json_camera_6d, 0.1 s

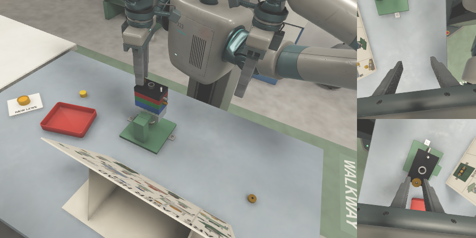R -110 -127 686, -9 67 73, -20 71 -68, 31. L 179 -96 628, -9 68 73, 44 -63 64, 72. Camera 1495, 9 -68 -73
{"right": {"position": [-0.110, -0.127, 0.686], "rotation": [0.976, 0.209, -0.066, -0.198, 0.709, -0.676], "gripper": 0.031}, "left": {"position": [0.179, -0.096, 0.628], "rotation": [-0.896, -0.375, 0.239, 0.436, -0.632, 0.641], "gripper": 0.072}}

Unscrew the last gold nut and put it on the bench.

{"right": {"position": [-0.110, -0.127, 0.687], "rotation": [0.667, 0.589, -0.456, -0.739, 0.443, -0.508], "gripper": 0.031}, "left": {"position": [0.179, -0.096, 0.628], "rotation": [-0.896, -0.375, 0.239, 0.435, -0.632, 0.641], "gripper": 0.072}}
